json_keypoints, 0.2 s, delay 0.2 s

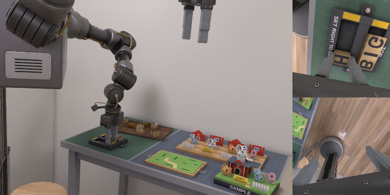R 449 -317 519, 0 0 -100, 0 -100 0, 110. L 323 257 32, 0 0 -100, 66 76 0, 35. Base. Camera 174 -1099 548, 20 95 -23, 98 -19 7
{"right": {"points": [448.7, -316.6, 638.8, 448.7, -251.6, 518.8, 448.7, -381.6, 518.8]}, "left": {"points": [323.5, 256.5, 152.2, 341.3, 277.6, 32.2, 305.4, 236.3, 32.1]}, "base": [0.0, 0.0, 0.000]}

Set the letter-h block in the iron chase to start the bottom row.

{"right": {"points": [448.8, -316.7, 638.7, 448.8, -251.7, 518.7, 448.8, -381.7, 518.7]}, "left": {"points": [323.6, 256.5, 150.1, 345.7, 282.5, 30.2, 301.3, 231.3, 30.0]}}
